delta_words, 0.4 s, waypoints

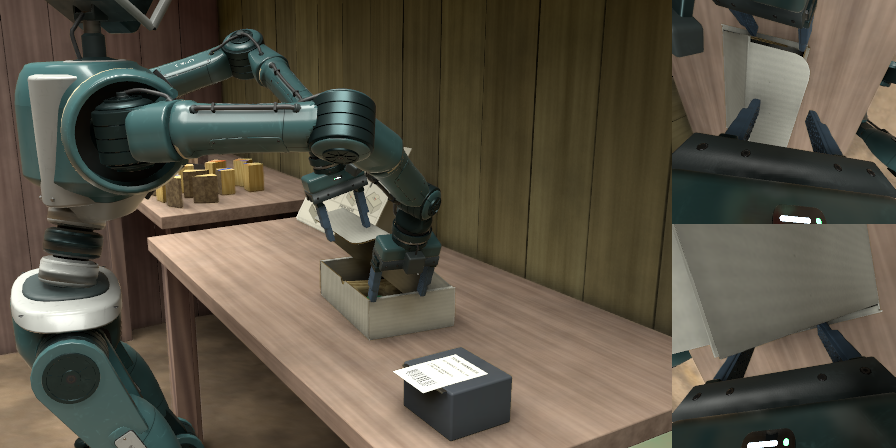R 109 452 1253, -13 93 35, 95 1 32, 88. L 18 345 1315, 25 96 10, -90 27 -33, 64. Base. Camera 543, 0 25 97, 100 1 0

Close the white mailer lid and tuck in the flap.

R left 3 down 19 near 3 tipnear 1 tipright 1 close 1 L right 33 up 2 away 6 tipnear 2 tipleft 4 B500500500
